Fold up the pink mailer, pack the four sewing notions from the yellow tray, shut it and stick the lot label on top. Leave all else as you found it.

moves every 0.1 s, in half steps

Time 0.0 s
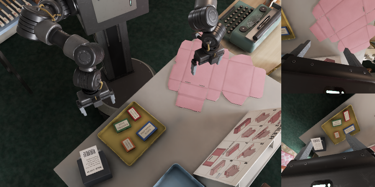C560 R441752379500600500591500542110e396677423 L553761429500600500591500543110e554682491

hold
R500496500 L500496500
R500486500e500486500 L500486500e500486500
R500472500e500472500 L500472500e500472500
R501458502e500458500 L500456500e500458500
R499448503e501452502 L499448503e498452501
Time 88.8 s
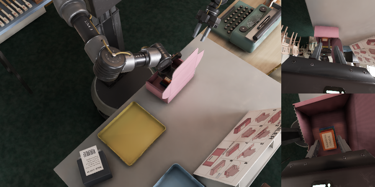C560 R517807448521595523576500435059e456712403 L552780486455567441570485430040e589717587

hold
hold
hold
hold
hold
R500470500500500500491
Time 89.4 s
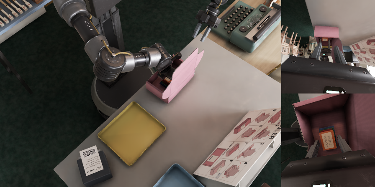C560 R517807448521595523576500434059e456712403 L552780486455567441570485430040e589717587

R500440500
R494422496
R486426493501502502500
R471440480508514507500e468454477
R457452469519532513500
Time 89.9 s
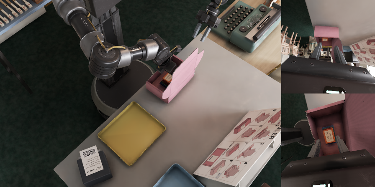C560 R514791447520595524573502432050e452701399 L552780486455567441570485430040e589717587

R443468458533558524500
R438476456546578534500
R438482456553588539500
R440482455555590543500
R444480451556588545500
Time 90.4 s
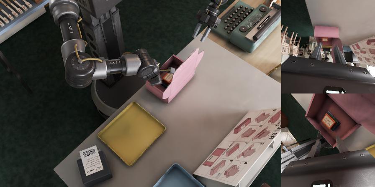C560 R500784436518586547514545412050e430703391 L552780486455567441570485430040e589717587

R451478446558586546500
R461478439559582548500
R469478433563580550500 L501498497497500503505
R477478431565574550500 L515492484484498523500
R481480430566572549500 L531486471469496543500
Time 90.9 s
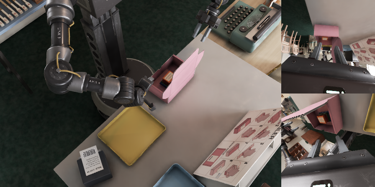C560 R490779421529564571440570462050e412710389 L553779484452562438571486431045e589718588

R491480427571568549500 L542484461460496556500
R505482429573564548500 L537482457459498559500
R525488436577560548500 L528484450461500555500
R544494442581556547500 L515488447468500545500
R558500449583550541500 L503494459479500527500
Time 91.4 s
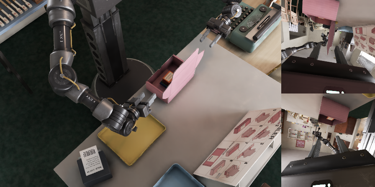C560 R492775404552530580416536541050e415720392 L560775473435515425575499434045e583735583

R565500455581544538500 L497498475
R569500464555528523500 L498498490
R570500475527512510500
R567500502
R563500526
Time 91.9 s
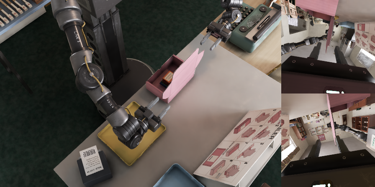C560 R507775396565508575424499565050e436728398 L560775470435509425575500434045e582738580

R545500530
R523500520
hold
hold
hold
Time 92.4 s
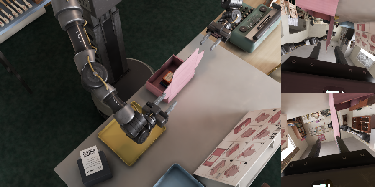C560 R514775400565509575424500565050e439729400 L560775470435509425576500434045e582738580

R501500502 L479500474
L457500449
L441500433
L443500434e489514448
L446500435
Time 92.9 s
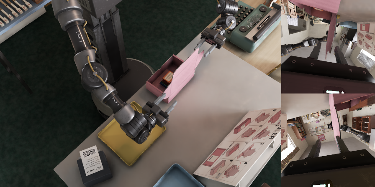C560 R514775400565509575424500565050e439729400 L550775459434509425575500434045e580741572

L450498439500500500500
L466500460
hold
hold
L499500503500500500460
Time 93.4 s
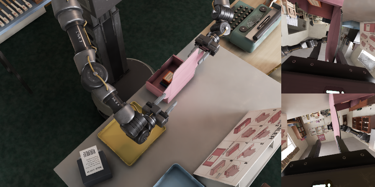C560 R514775401565509575424500565050e439729400 L543775450434509425575500434045e578743564

L499500503500500500460
L500500500500500500460
hold
hold
hold
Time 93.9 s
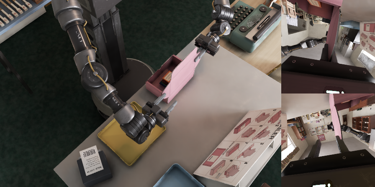C560 R514775401565509575424500565050e439729400 L543775450434509425575500434003e578743564

R499498503
R502500514500502500500
R503500531
R493502543e457532498
R480498547e433546498
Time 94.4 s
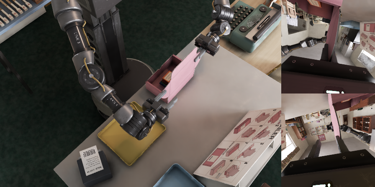C560 R515775406566509575425500566050e436732400 L543775451434509425575500434002e578743564

R477500550e418560503
R487498552e426560512
R502498556e440554519
R514498560e458544519
R527498554e482534519
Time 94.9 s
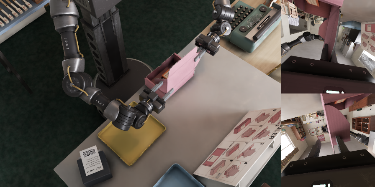C560 R512775416566509575425500566050e419744403 L543775451433509426574500433003e578743564

R533498542502500499471
R534498526
R529500511
hold
R506500499
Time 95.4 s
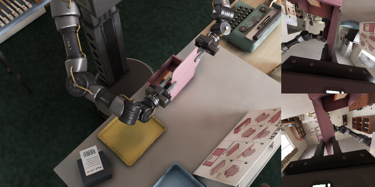C560 R518775423565509575424500566025e422747405 L544775450435509425576500435003e578743564

hold
R500500500500500500479
hold
hold
hold
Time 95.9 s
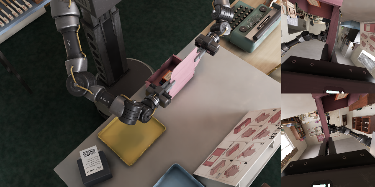C560 R519775423565508575424500565006e422746405 L543775451434509425575500434002e578743564

hold
hold
L498500501500500500538
hold
hold
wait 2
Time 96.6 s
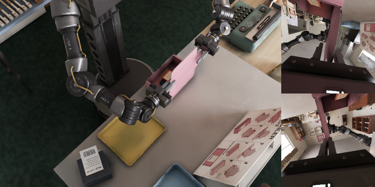C560 R519775423565508575424500565006e422747405 L543775451434509425575500434040e578743564

hold
L508500518500500500529
L523500551
L528500580
R501500502 L520500592
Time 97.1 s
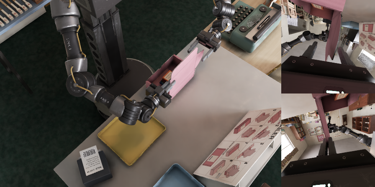C560 R519775423565508575424500566006e422747405 L547775459434509425575500434069e579742572

L495498579
L463498554
L444500526
L441500505
L443500491e495510494
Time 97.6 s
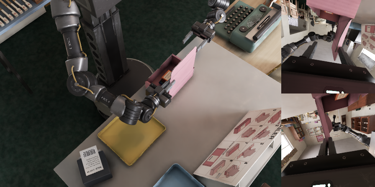C560 R518775424564508576423500564006e423746404 L541775471435509425576500435070e579743584

L443500482e496512482
L450500472500502500490e494514472
L465500461e493514461
L484500450500500500465
L505500443
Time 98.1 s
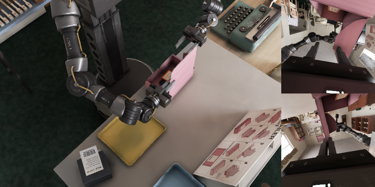C560 R518775423564508576424500565006e423746404 L530775465435509425575500434057e577746577

L518500443500500500462
L527498448
R496500506493502494500 L520502467495502494486
R485502516484502483500 L504506489485500482500
R472506526472500469500 L483514512472500469500
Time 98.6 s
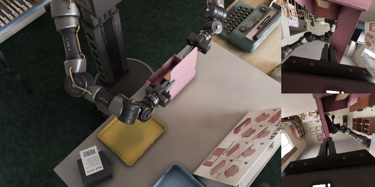C560 R518775424567509574425506566006e419749405 L534776454434509425575494434004e577746568

R462510533463498458500 L470522527463498458500
R458518537458498451500 L466530531458498451500
R458526537456498447500 L466538531456500447500
R459532534455498446500 L469544528456500447500e491514515
R462538533456498447500 L471546524457500449500
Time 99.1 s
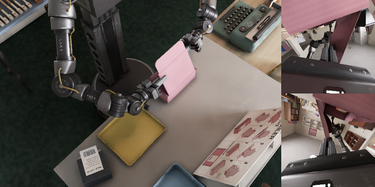C560 R510779431570508571436551557006e403754409 L527782460437508422564449443004e575749574

R467542528458498451500 L476548520459500453500
R473540523463498458500 L482546513463500458500
R482532517472498469500 L488536508472500467500
R491518509486498484500 L495518502
L498504501496500495500
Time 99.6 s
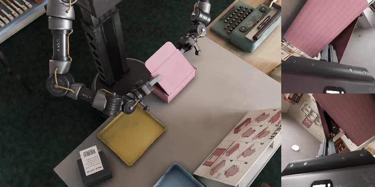C560 R503787437572504570460584536006e397757412 L522793464440505420540416465004e572753574

R498504501
hold
hold
L523490540
L546480580
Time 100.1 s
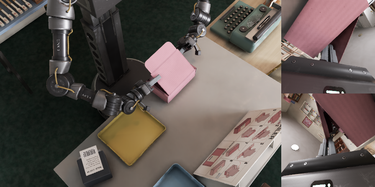C560 R503787437571504570461585535006e397757412 L523792466440505420540415465004e572753576

L553460606
L534442599500500496500
L500422568505494472500e535418581
L467414533507490444500e537412551
L435418492512490424500
